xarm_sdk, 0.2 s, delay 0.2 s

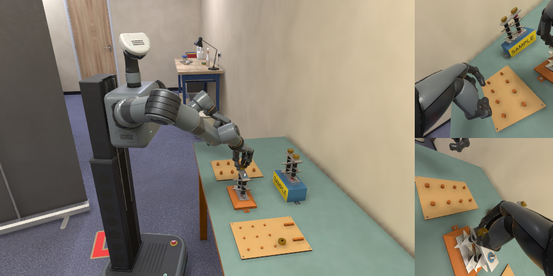R 536 -88 156, 0 -1 -100, 66 75 -1, 20, tips 17 27 124, 25 62 125, 6 65 125, -14 43 56. L 446 137 204, 0 -1 -100, -97 -25 0, 15, tips 17 -25 108, 26 -69 109, 6 -44 75, -13 -40 67. Base. Camera 478 -1142 754, -8 91 -40, 100 9 0
right.set_servo_cartesian([535.8, -87.9, 155.9, -179.7, 0.5, 138.5])
right.set_gripper_position(175)
right.move_thumb(16.5, 27.3, 123.6)
right.move_index(24.9, 62.1, 124.8)
right.move_middle(5.6, 65.1, 124.9)
right.move_ring(-13.6, 42.7, 56.0)
left.set_servo_cartesian([445.9, 136.7, 204.0, 179.8, -0.3, -75.8])
left.set_gripper_position(132)
left.move_thumb(17.3, -24.9, 107.9)
left.move_index(25.9, -68.5, 109.4)
left.move_middle(5.6, -44.0, 74.8)
left.move_ring(-13.1, -40.4, 66.7)
base.move(0.0, 0.0, 0.0)

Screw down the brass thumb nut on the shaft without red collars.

right.set_servo_cartesian([537.4, -90.9, 156.3, -180.0, 0.4, 110.3])
right.set_gripper_position(38)
right.move_thumb(17.6, 36.3, 121.6)
right.move_index(24.9, 57.3, 123.6)
right.move_middle(5.6, 59.1, 122.9)
right.move_ring(-13.5, 42.8, 56.0)
left.set_servo_cartesian([445.8, 136.4, 204.0, 179.8, -0.3, -75.8])
left.move_thumb(17.4, -24.0, 108.0)
left.move_index(25.5, -67.8, 109.4)
left.move_middle(5.6, -43.7, 74.5)
left.move_ring(-13.3, -40.3, 65.9)
